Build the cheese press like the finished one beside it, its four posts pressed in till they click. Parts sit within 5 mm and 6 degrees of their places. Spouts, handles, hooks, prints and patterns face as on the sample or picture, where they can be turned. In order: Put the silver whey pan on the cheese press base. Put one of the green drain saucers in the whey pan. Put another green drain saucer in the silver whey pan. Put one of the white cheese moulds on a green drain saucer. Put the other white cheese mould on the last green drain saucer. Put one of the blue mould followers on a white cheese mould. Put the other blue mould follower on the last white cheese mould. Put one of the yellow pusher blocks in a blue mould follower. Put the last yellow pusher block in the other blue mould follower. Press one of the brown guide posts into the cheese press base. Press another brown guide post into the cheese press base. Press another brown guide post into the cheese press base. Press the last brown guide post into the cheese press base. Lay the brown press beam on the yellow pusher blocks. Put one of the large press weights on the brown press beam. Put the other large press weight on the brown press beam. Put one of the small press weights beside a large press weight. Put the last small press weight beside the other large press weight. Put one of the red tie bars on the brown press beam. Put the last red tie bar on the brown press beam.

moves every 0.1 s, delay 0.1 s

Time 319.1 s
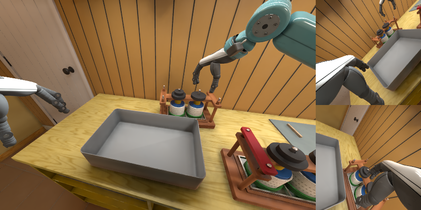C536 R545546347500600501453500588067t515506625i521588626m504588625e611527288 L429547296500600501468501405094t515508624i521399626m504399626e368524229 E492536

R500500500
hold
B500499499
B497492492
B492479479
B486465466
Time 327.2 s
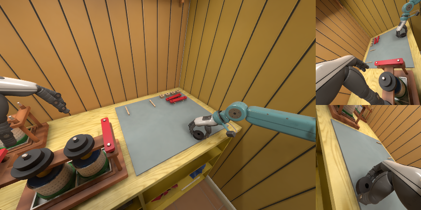C536 R553616343501600501415500552049t515512625i521576626m504578626e620553279 L429547296500600501468501405094t515508624i521399626m504399626e368524229 E492536

Rt501519498i500490498m500493499
Rt501520497i499489498
Rt501520497i499487498m500493499
hold
R500499500i500486497
R500494500m501493498
R500486500500501500500
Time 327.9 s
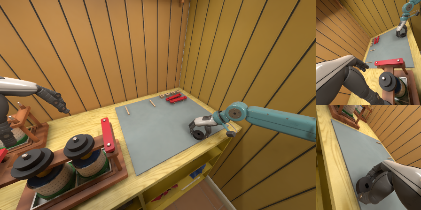C536 R553616343501600501415500552045t515515625i521575626m504575625e620553279 L429547296500600501468501405094t515508624i521399626m504399626e368524229 E492536

R500477501500502500500
R501468502500504500500
R502458504500508500500
R503452505500512500500
R503448506500514500500
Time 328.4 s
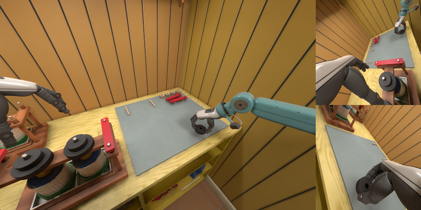C536 R554603343501600500418500558045t515514625i521574625m504575625e622549277 L429547296500600501468501405094t515508624i521399626m504399626e368524229 E492536

R504448506500514500500e501483499
R504448506500514500500e498482503
R504448506500514500500e496483505
R503450506500514500500e494484507
R503452506500513500500e494483506
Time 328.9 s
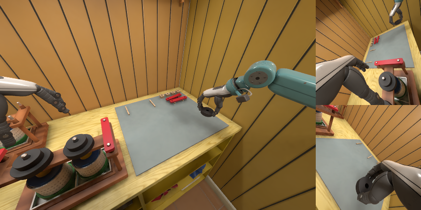C536 R556575346501600500436500577045t515514625i521574625m504575625e621540278 L429546296500600501468501405094t515508624i521399626m504399626e368524229 E492536

R503462504500510500500
R502473503500507500500
R501487502
R500495501
hold
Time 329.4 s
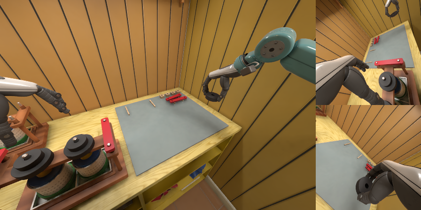C536 R557559349500600500449500586045t515514625i521574625m504575625e619535281 L429547296500600501468501405094t515508624i521399626m504399626e368524229 E492536

hold
B500501501
B500505510
B500511525
B499519542
B498525555
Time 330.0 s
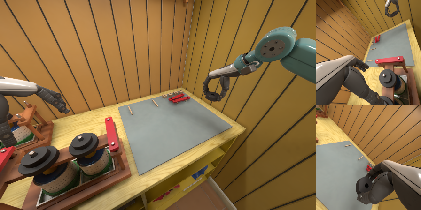C536 R557559349500600500449500586045t515514625i521574625m504575625e618535281 L429547296499600501468500405094t515508624i521399626m504399626e367524229 E492536

B498528562
B498528563
B498526559
Rt502520497i499488498m500493498 B499522549
B500515534
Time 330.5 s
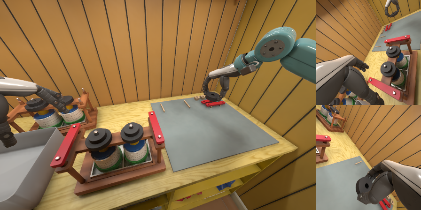C536 R557558349501600500449500586045t515514625i521574625m504575625e619535281 L429547296500600501468501405094t515508624i521399626m504399626e368524229 E492536

B500507517
B500504510
B502508519
B505516536
B507523551
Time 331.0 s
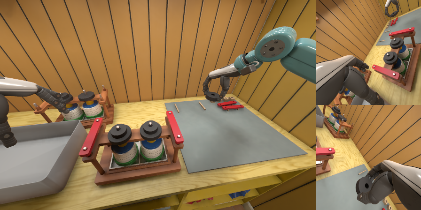C536 R557559349500600500449500586045t516514625i521575626m504575625e617535281 L429547296499600501468501405094t515508624i521399626m504399626e367524229 E492536

B507527561
B507528564
B507526560
B506522551
B505517537
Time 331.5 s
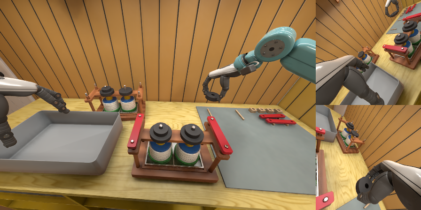C536 R557558349501600500449500586045t516515625i521575626m504575625e619535281 L429547296500600501468501405094t515508624i521399626m504399626e368524229 E492536

B503509520
B501504510
B504505517
B509512533
B513519549
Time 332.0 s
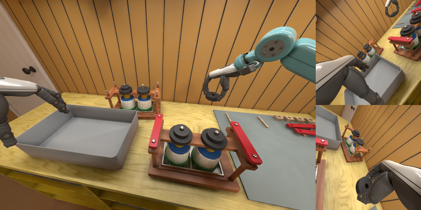C536 R557559349500600500449500586045t516515625i521575626m504575625e618535281 L429547296500600501468501405094t515508624i521399626m504399626e367524229 E492536

B515524560
B516526564
B515524561
B513520553
B510515540
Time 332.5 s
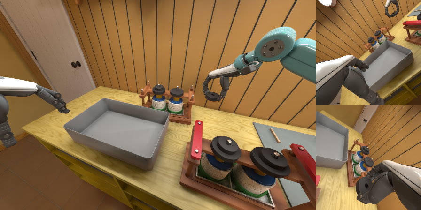C536 R557558349501600500449500586045t516515625i521575626m504575625e619535281 L429547296500600501468501405094t515508624i521399626m504399626e368524229 E492536

R502499499 B506509522
hold
hold
hold
Rt500520497
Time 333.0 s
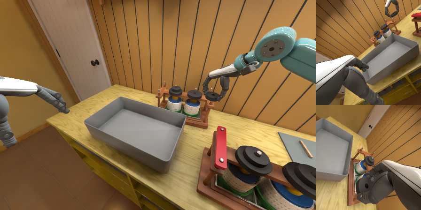C536 R557559349501600500449500586045t516515625i521575626m504575625e618535281 L429547296500600501468501405094t515508624i521399626m504399626e368524229 E492536

hold
hold
hold
R498499509500502500500
R497499521500505500500
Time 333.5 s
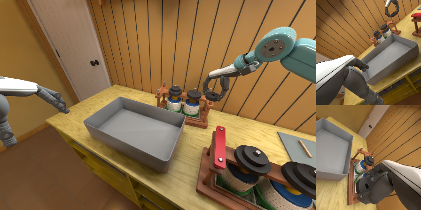C536 R557559349500600500449500586045t515515625i521575626m504575625e618535281 L429547296500600501468501405094t515508624i521399626m504399626e368524229 E492536

R495500533500508499500
R494501541500509499500
R493502545500510499500
R493503547500511499500
R493504546501511499500e467494523
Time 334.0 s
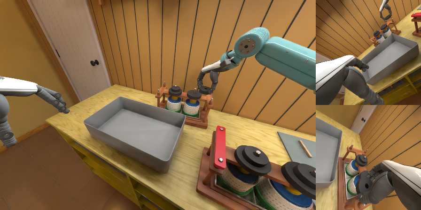C536 R555559366501600499461501592045t515515625i521575626m504575625e608533292 L429547296500600501468501405094t515508624i521399626m504399626e368524229 E492536

R494505542501510499500e467494520
R495504533501508500500
R496504523501505500500
R498502512
R500500504501501500500
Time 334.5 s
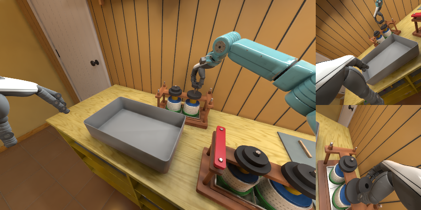C536 R552562386502600499476502597045t515515625i521575626m504575625e592532302 L429547296500600501468501405094t515508624i521399626m504399626e368524229 E492536

hold
hold
hold
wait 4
R500498499
hold
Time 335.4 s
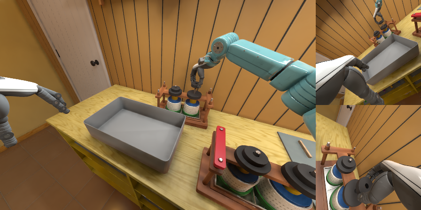C536 R552563387502600499477501597045t515515625i521575626m504575625e591532302 L429547296500600501468501405094t515508624i521399626m504399626e368524229 E492536

hold
hold
R501504500
R501509500
R501512500
R500510500
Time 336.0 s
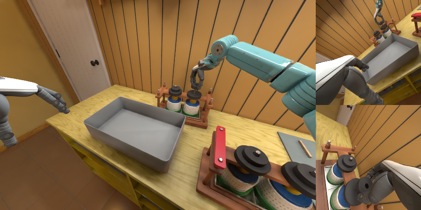C536 R552565387502600499477501597045t515515625i521575626m504575625e592533302 L429547296500600501468501405094t515508624i521399626m504399626e368524229 E492536

R500505499
R500501499
hold
hold
R500507500
R500514500
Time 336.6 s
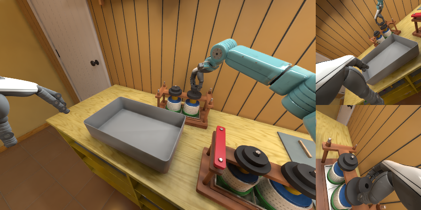C536 R552567387502600500477501597045t515515625i521575626m504575625e593534302 L429547296500600501468501405094t515508624i521399626m504399626e368524229 E492536

R500514500
R500510500
hold
R500501500
hold
